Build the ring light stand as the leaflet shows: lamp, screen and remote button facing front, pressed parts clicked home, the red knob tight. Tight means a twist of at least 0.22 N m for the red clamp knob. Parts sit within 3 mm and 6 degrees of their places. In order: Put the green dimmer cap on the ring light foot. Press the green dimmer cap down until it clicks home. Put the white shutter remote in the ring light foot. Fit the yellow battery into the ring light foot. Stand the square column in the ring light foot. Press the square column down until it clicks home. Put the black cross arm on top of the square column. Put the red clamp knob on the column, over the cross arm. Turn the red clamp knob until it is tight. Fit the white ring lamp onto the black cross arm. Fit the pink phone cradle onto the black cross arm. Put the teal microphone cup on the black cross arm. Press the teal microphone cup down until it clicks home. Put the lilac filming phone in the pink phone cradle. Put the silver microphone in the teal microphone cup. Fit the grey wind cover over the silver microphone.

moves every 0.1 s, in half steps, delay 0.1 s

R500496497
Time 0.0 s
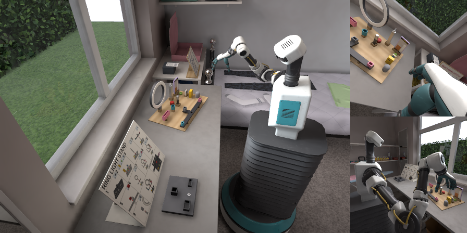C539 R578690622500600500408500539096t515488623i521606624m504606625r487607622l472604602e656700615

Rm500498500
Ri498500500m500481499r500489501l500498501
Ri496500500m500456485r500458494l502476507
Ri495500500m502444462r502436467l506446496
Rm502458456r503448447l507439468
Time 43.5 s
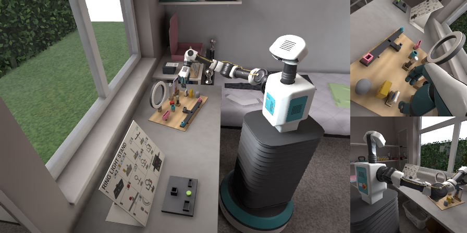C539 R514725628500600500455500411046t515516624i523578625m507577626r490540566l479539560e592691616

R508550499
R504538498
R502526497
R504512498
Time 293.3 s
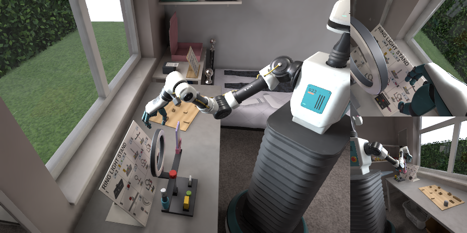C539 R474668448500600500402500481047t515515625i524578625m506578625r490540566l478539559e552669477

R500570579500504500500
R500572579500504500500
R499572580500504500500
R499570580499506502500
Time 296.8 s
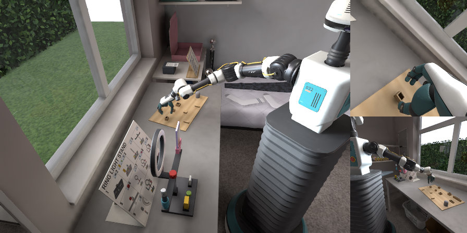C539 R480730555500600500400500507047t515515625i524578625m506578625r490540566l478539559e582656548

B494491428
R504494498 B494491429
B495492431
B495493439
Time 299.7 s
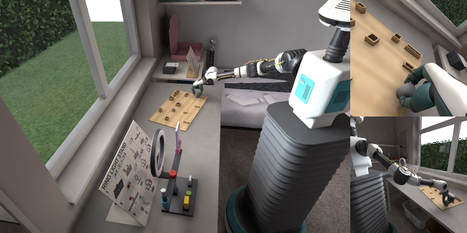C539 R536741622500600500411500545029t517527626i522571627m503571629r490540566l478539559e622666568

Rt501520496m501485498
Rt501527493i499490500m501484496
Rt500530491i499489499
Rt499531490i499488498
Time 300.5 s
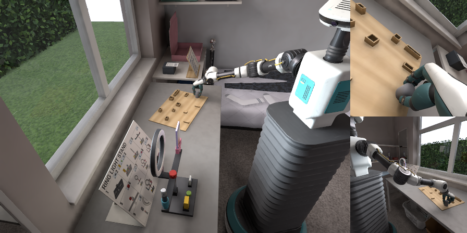C539 R536740622499600500411499545026t517528626i523569629m502569630r490540566l478539559e622666568

R498480489
R492474477501498498500
R484474464501496498500
R476474448500496500500
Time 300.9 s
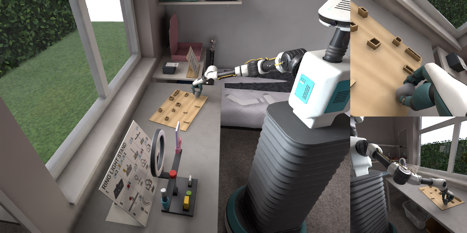C539 R535737619500600500410500544026t516528626i523569629m502570631r490540566l478539559e624664570

R470472436500494500500
R465468423500492500500
R459464414499492502500
R460464412499492502500
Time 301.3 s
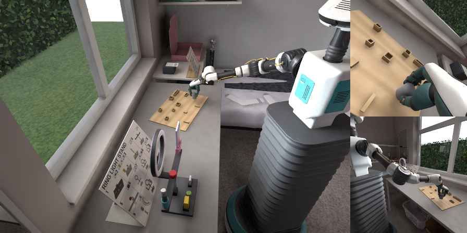C539 R528732604500600500408500539026t516528626i523569629m502570631r490540566l478539559e626664570

R463462411500492500500
R468460408498490499500
R472460408498490499500
R476464414500492500500
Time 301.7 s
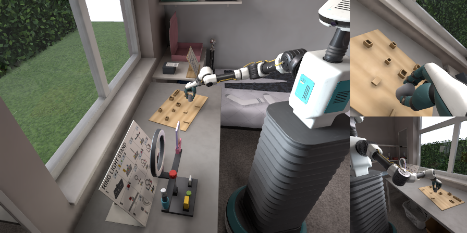C539 R520724585500600500406500533026t516528626i523569629m502570631r490540566l478539559e624668567

R479464420500494500500
R482466430499494502500
R487472443500494500500
R492478457
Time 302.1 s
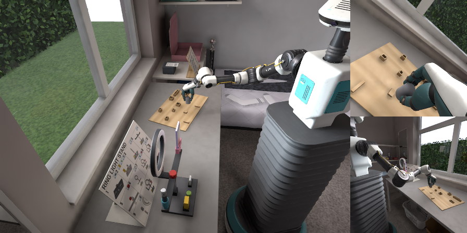C539 R515717569499600500404499529026t516528626i523569629m502570631r490540566l478539559e621674562

R492482470500496500500
R496490482
hold
hold
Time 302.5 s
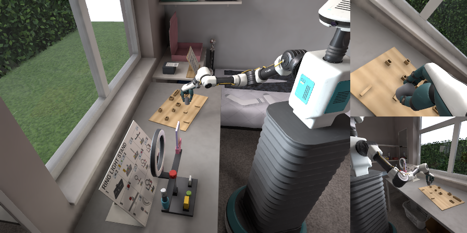C539 R514715564500600500404500527026t516528626i523569629m502570631r490540566l478539559e618676558

hold
hold
hold
R503498500
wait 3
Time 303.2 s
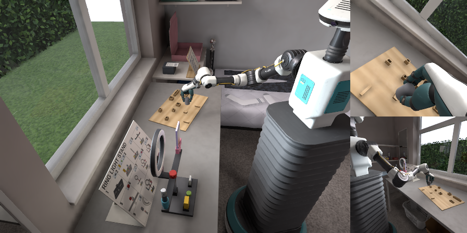C539 R514715564500600500404500527026t516528626i523569629m502570631r490540566l478539559e618676559

B501504503
B502514512
B504529524
B506542535
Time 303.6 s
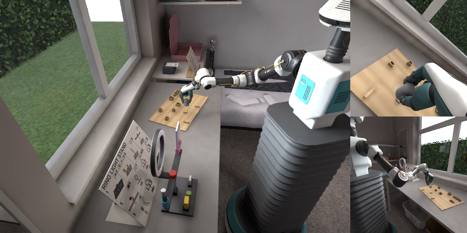C539 R512715558500600499403500524026t516528626i523569629m502570631r490540566l478539559e617676556

B508552542
B508558546
B508557546
B507551543
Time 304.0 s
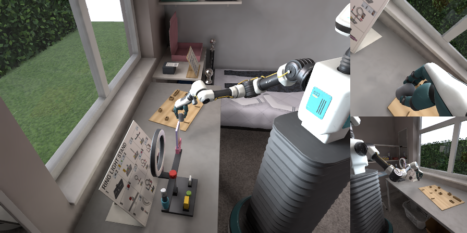C539 R502715514500600500401500512026t516528626i523569629m502570631r490540566l478539559e607676529

B506542535
B504529525
B502514512
hold
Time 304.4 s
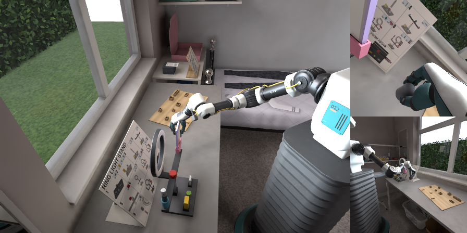C539 R498714483500600500400500502026t516528626i523569629m502570631r490540566l478539559e601676505

hold
hold
hold
R504492488
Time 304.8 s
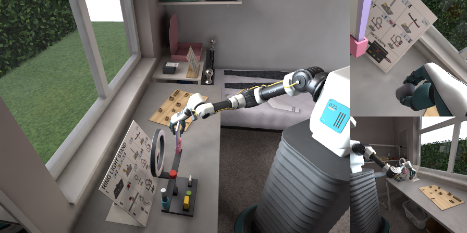C539 R498715485500600499400500502026t516528626i523569629m502570631r490540566l478539559e600676504

R503494492500500500500
hold
hold
R514488488500498500500
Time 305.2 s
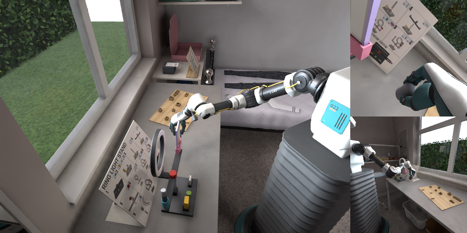C539 R498715483500600500400500502026t516528626i523569629m502570631r490540566l478539559e600676504

R531474471
R546462457500496500500
R554456443500494500500
R558452431500492500500
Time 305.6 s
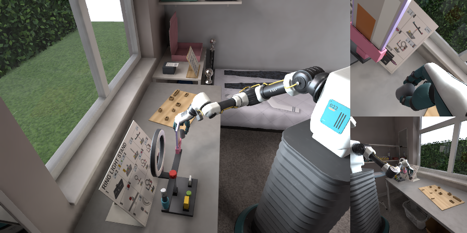C539 R505710477500600499400500500026t516528626i523569629m502570631r490540566l478539559e603674508

R556452419498492499500
R548456409498492499500
R536458403500492500500
R522462398500492500500
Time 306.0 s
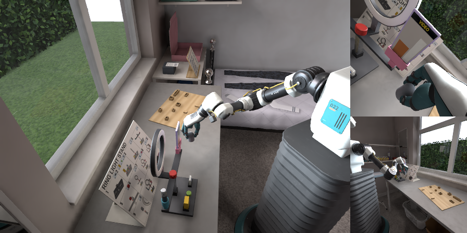C539 R516700460499600499400499494026t516528626i523569629m502570631r490540566l478539559e605680503

R511464392498492499500
R500462391498492499500
R490460394500492500500
R483458397500492500500
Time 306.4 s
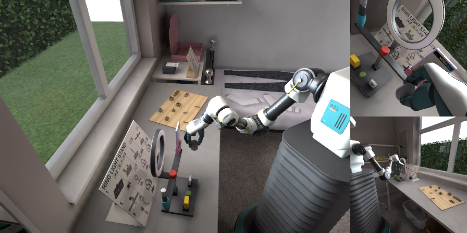C539 R517691434499600498401499488026t516528626i523569629m502570631r490540566l478539559e599694458

R477456402500492500500
R470450405500492500500
R466448407500492500500
R461446410499492502500
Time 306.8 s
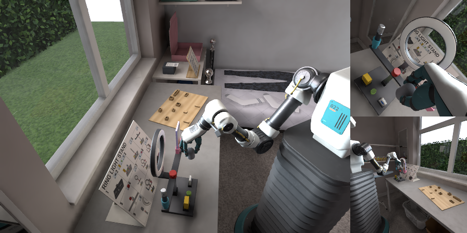C539 R511683416500600498402499482026t516528626i523569629m502570631r490540566l478539559e593689436

R459446414499492502500
R456446414499492502500
R454446413499492502500
R452450413499492502500
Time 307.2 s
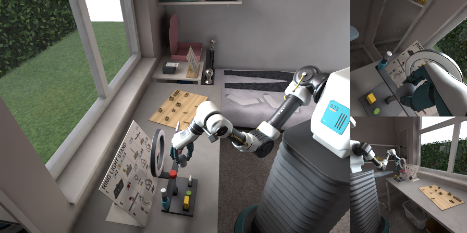C539 R501672397500600498403499476026t516528626i523569629m502570631r490540566l478539559e585676420

R450454415499492502500
R449462417499494502500
R451474420499494502500
R459498434499494502500
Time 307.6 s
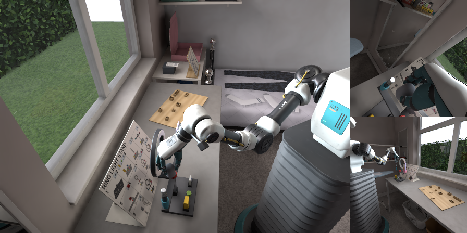C539 R490664379500600498404499471026t516528626i523569629m502570631r490540566l478539559e577659410

R470522453499496502500
R484534474499498502500
R496532492496498502500
R503520500
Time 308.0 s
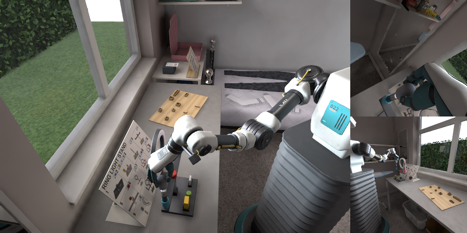C539 R484668370500600498405499468026t516528626i523569629m502570631r490540566l478539559e575650407

R503506500499500502500
hold
hold
R506500499502500501500
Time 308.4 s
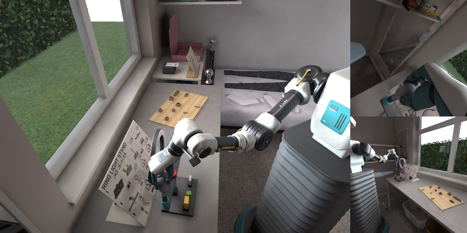C539 R484670370499600496405498468026t516528626i523569629m502570631r490540566l478539559e575652408

R507504500502500504500
R507506500503502507500
R506504499503502507500
R505504496
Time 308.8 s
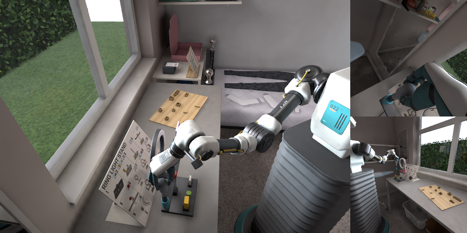C539 R484672370496600498405496468026t516528626i523569629m502570631r490540566l478539559e577654407

R504506498
R503508500
R503506500
R503506500
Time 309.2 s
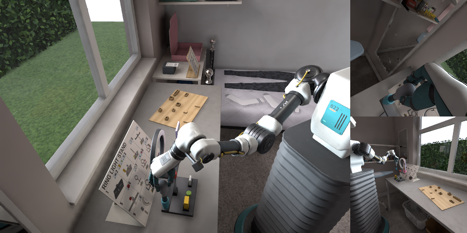C539 R484674370495600498405495468026t516528626i523569629m502570631r490540566l478539559e578656407

R504506498
hold
hold
R503496500
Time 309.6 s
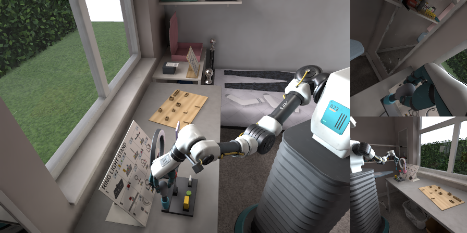C539 R484675370495600498405495468026t516528626i523569629m502570631r490540566l478539559e578657407

hold
hold
hold
R504496501
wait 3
R504502498t501525492i499474493m504478490r500500499l501500499
R504508498t504543480i496465487m503469484r500500497l501500497
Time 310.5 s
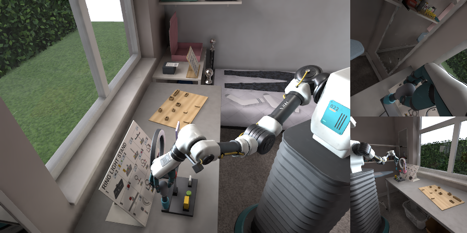C539 R485675370495600498405495468026t516528626i523569629m502570631r490540566l478539559e578657408

R504512498t507556467i493459482m501462478
R504514498t509560464i491466484m498465480r500500497
R503514500t511559466i490468485r500500497l501500498
R503512500t514558466l501501498
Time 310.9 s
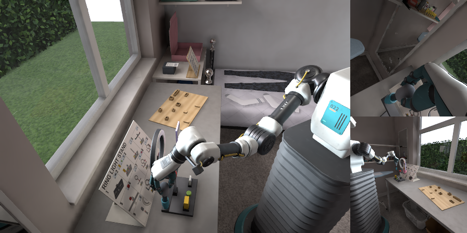C539 R485678370495600498405495468024t511525626i527562628m507567629r490540563l479539556e579658408

hold
Rt517559466r500500497l500500498
hold
Rt517559465l500500498
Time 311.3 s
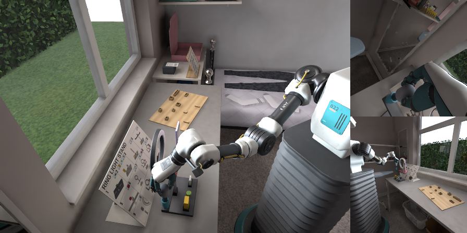C539 R485680370495600498405495468024t511525626i528561628m507567629r490540560l479540554e579659408

Ri490468485r500501498l500501498
R504498498
R501506498i490465484m498467482
R501514496t508559465r500501499l500501499
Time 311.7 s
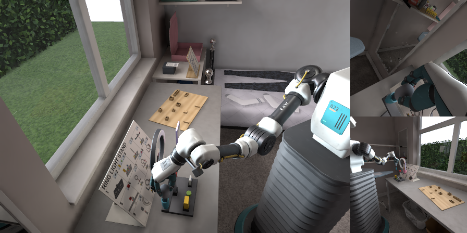C539 R484680370495600498405495468025t520525627i527564628m507565628r490541557l479541552e579659408

R501518496
R502524497t498557466i492462482m500474485r499501499
R505532496t494556467m501476487r499501499
R506538495
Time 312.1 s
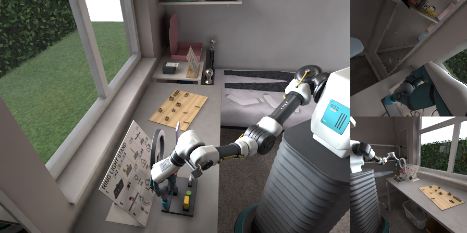C539 R483682370494600498405493468019t533528625i525565628m504559627r490542556l478542551e579659408

R509538494t491555469i492463483m500473484r500501499
R508534496
R506522495
R506512495
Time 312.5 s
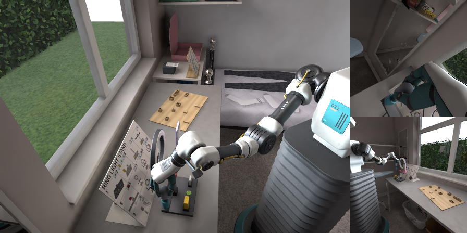C539 R483682370493600497405492468018t534529625i526565628m504559626r490543556l478542551e579659409

R507510493
hold
R509510494
hold
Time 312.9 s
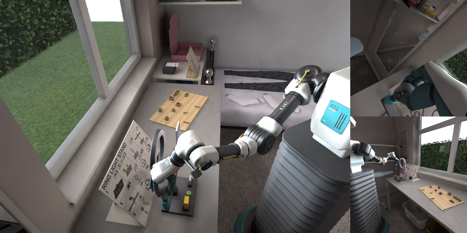C539 R483682370494600498405494468018t534529625i527564628m504559627r490543556l478542551e579659408

R509508494t496544479i493472489m501479488
R509502494t496516497i498490498m501492497
R507498493t500499500i500501500m500501500
R506496495t500497500i501503500m501504501
Rt500496499i500505499m500506500
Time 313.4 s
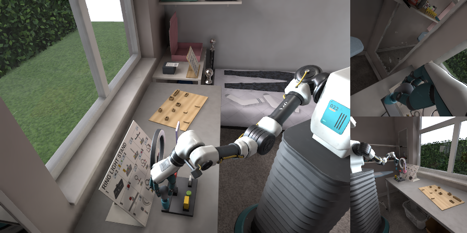C539 R483682370495600499405494468020t534527625i526566628m504559627r490543556l478542551e579659408

Rt492487499i500514496m501516498r500500503l500499504
R505494496t486488500i497514497m501520497r500499503l500499503
R506482499t486493500i498508498m503517497r500498507l501498506
R504468501t489500500i498501500m502504500r500499503l500500503
